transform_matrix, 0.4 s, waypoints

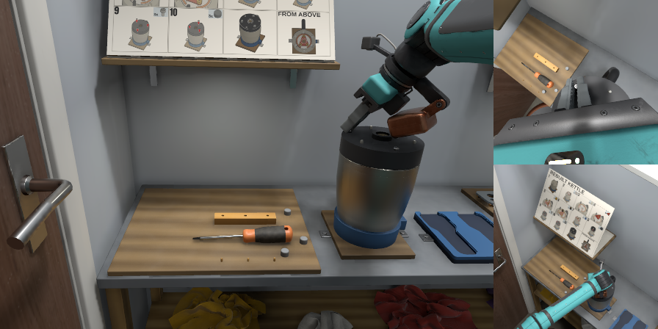R 488 148 242, 27 50 -82, 89 -46 2, 8. Base. Camera -225 185 451, 89 22 -41, 25 -97 3
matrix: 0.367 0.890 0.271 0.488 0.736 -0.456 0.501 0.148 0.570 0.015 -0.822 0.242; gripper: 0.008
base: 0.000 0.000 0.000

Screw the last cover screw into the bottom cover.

matrix: 0.689 0.538 0.486 0.486 0.443 -0.843 0.306 0.148 0.574 0.004 -0.819 0.243; gripper: 0.000
